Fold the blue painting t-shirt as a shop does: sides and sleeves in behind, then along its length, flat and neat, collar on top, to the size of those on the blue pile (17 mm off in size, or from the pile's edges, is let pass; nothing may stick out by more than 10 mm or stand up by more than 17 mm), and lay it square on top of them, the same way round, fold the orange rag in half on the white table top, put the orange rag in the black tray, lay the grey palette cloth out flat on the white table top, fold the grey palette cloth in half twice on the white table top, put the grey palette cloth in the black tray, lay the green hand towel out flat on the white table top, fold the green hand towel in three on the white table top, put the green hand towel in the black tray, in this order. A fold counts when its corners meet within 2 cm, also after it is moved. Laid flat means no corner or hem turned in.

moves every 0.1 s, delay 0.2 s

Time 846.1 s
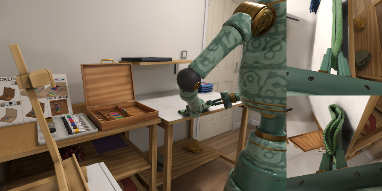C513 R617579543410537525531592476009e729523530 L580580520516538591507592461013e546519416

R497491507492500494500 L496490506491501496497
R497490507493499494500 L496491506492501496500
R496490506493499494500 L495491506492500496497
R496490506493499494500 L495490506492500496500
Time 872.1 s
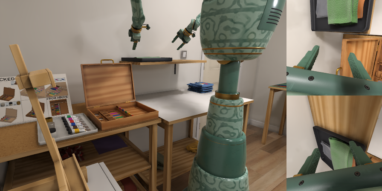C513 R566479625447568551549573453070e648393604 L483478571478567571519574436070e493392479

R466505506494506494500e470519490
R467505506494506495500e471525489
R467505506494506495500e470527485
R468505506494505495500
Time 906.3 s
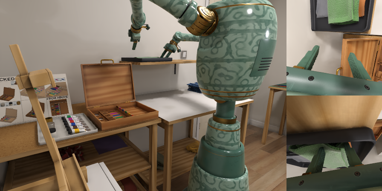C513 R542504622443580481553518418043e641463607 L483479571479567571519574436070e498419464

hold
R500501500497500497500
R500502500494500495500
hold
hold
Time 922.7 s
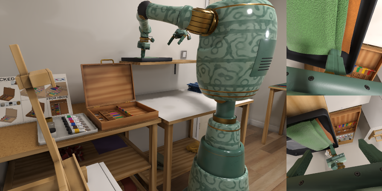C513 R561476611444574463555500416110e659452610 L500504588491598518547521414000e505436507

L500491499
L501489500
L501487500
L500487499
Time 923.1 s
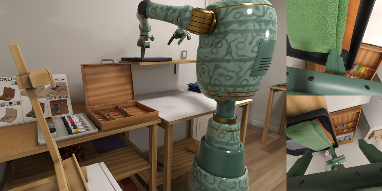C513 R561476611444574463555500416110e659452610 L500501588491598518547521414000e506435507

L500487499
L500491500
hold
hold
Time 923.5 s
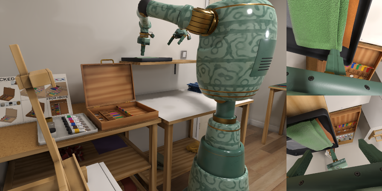C513 R561476611444574463555500416110e659452610 L500496588491598518547521414000e506433506

hold
L502504496
L504507493
L504509493e498498496
L503509495
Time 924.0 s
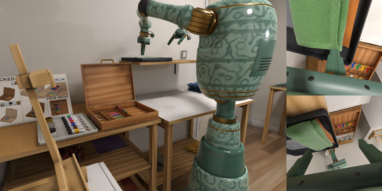C513 R561476611444574463555500416110e659452610 L500496588491598518546520414000e506433506

L503509497
L502509498
L501508499
L500508499
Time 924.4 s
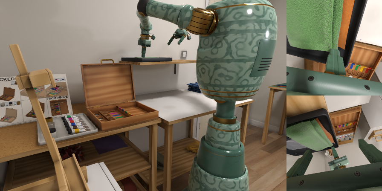C513 R561476611444574463555500416110e659452610 L501500586491598518547521414000e505433504

L500507500
L500505500
L500504500
L501504499
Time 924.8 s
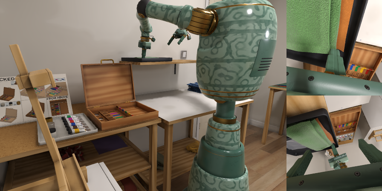C513 R561476611444574463555500416110e659452610 L501504585491598518547520414000e504435505

L501503499
L500502499
hold
hold
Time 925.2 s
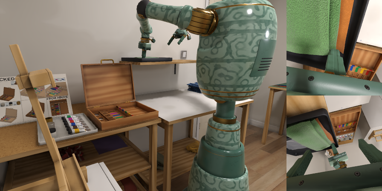C513 R561476611444574463555500416110e659452610 L501506585491598518547521414000e504435505

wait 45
L500499499
L500498499
L500496499
L501495499
L501494499
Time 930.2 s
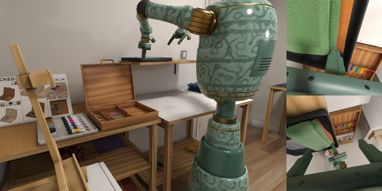C513 R561476611444574463555500416110e659452610 L501505585491598518547521414000e504435505

L501493499
L501491498
L502490498
L502489497
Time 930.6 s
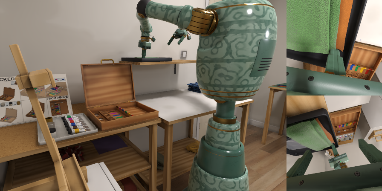C513 R561476611444574463555500416110e659452610 L502503585491598518547520414000e504434504

L501488497
L501487498
L501486499
L500491499
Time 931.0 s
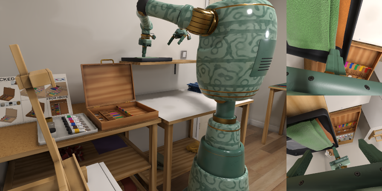C513 R561476611444574463555500416110e659452610 L502499584491598518546521414000e504432503

hold
hold
hold
L498499504500499500540
L495498509500498500540
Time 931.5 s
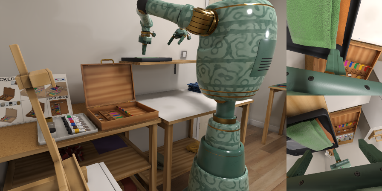C513 R561476611444574463555500416110e659452610 L502495584491598518547521414000e505430502

L493498511500498500540e507501511
L493498512500498501528
L493497512501498501500
L494499511501498500500
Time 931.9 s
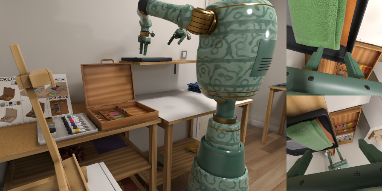C513 R561476611444574463554500416110e659452610 L500495587491598518548520415051e506431505

L496502507
L498505503
L499506500
L500507499
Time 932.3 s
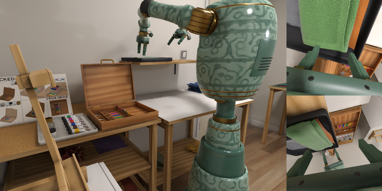C513 R561476611444574463554500416110e659452610 L498495591490598518550521416068e509433510

L500507500
L500506500
L500503500
L500501499
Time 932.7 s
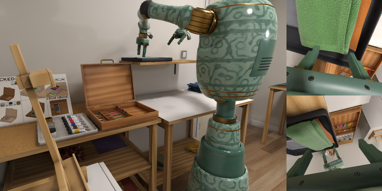C513 R561476611444574463555500416110e659452610 L497498592490598518550521416068e508435510

hold
hold
L500502500
L500505501
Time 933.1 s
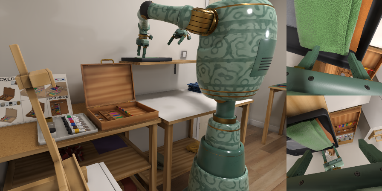C513 R561476611444574463555500416110e659452610 L497499592490598518550521416068e508436510

L500506501
L499506501
L499505501
L500504501
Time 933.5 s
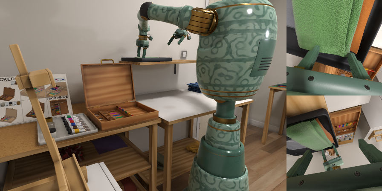C513 R561476611444574463555500416110e659452610 L497501592490598518550521416068e508437511

L500504501499500500500
L500504501
L500504501499500499500
L500504501498500499500
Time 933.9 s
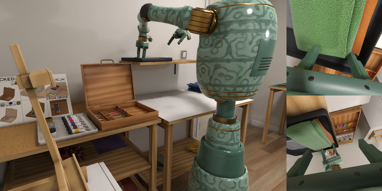C513 R561476611444574463555500416110e659452610 L497503593490598517551520416068e509438512

L500504501496500498500
L500504501495500497500
L500504500494500497500
L500503500495500497500
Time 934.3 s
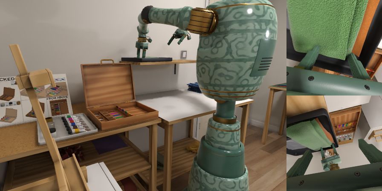C513 R561476611444574463555500416110e659452610 L496505593492599513551515415068e510441514

L500503500497500498500
hold
hold
L500502500499500500506
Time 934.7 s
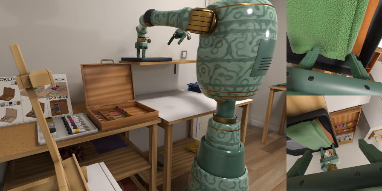C513 R561476611444574463555500416110e659452610 L496505593496600508551509415068e513444519

L499502501
Le501508503
L499502501
hold
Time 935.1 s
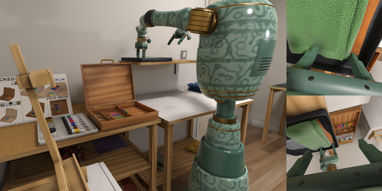C513 R561476611444574463555500416110e659452610 L496505594496600507551508415074e514445520

hold
L500499499
L500496499500500500500
L500494499501500501500
L500492499502500501500
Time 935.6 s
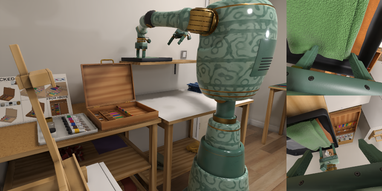C513 R561476611444574463555500416110e659452610 L496505594496600507551508415074e514445520

L500491498503500502500
L501489499504500502500
L500488500504500502500
L500488500504500502500
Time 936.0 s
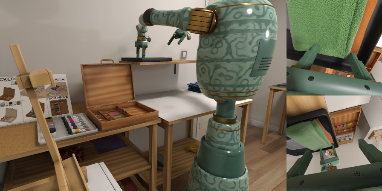C513 R561476611444574463555500416110e659452610 L496502594494599510551511415074e512443517

L500492500
hold
hold
hold
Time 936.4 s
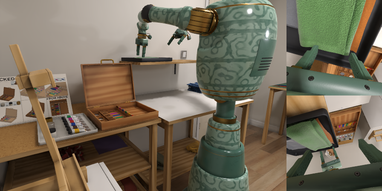C513 R561476611444574463555500416110e659452610 L496498594491599515551517416074e510439514

L500502501502500501500
L500504502503500502500
L499506501503500502500
L499507501
